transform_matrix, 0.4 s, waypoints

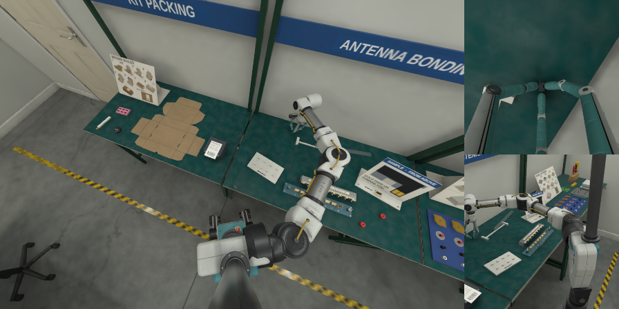R 679 -555 14, 0 0 -100, 80 -60 0, 15, tips 0 -14 200, 12 7 200, -12 7 200. Base. Camera 133 -20 970, 41 -6 -91, -16 -99 -1
matrix: 0.595 0.803 0.000 0.679 0.803 -0.595 -0.005 -0.555 -0.004 0.003 -1.000 0.014; gripper: 0.015; thumb: 0.000 -0.014 0.200; index: 0.012 0.007 0.200; middle: -0.012 0.007 0.200
base: 0.000 0.000 0.000

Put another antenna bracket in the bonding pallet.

matrix: 0.595 0.803 0.000 0.680 0.803 -0.595 -0.005 -0.555 -0.004 0.003 -1.000 0.014; gripper: 0.007; thumb: 0.000 -0.011 0.199; index: 0.007 0.004 0.199; middle: -0.009 0.005 0.199
